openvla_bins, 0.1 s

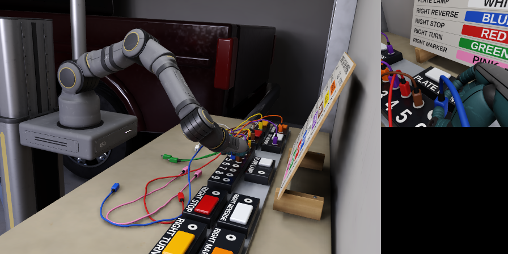R 124 80 972, 1 47 88, 100 6 -4, 4, tips 16 27 91, 15 49 92, 5 38 53. Base. Camera 432, 6 -95 -29

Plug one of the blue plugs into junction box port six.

128 128 128 128 128 128 0 128 128 128 128 128 128 128 128 128 128 128 128
